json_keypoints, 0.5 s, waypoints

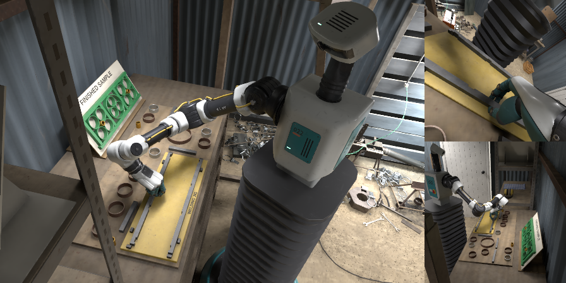R 293 -403 42, 0 0 -100, -50 87 0, 10, tips 16 34 124, 25 59 126, 7 60 124, -10 43 56, -22 42 51. Base. Camera 743 189 959, -60 -45 -66, -66 75 9
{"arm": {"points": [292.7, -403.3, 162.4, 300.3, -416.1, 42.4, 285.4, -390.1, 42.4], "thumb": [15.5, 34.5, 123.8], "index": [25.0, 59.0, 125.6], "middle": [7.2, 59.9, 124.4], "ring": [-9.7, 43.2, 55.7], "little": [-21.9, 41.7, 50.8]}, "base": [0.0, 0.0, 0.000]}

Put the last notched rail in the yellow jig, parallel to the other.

{"arm": {"points": [294.6, -406.0, 162.9, 298.9, -414.9, 42.9, 289.0, -397.6, 42.9], "thumb": [19.1, 63.1, 111.0], "index": [21.0, 41.9, 118.6], "middle": [5.5, 45.9, 118.3], "ring": [-9.8, 42.5, 55.8], "little": [-21.5, 41.7, 50.7]}, "base": [0.0, -0.2, 0.000]}
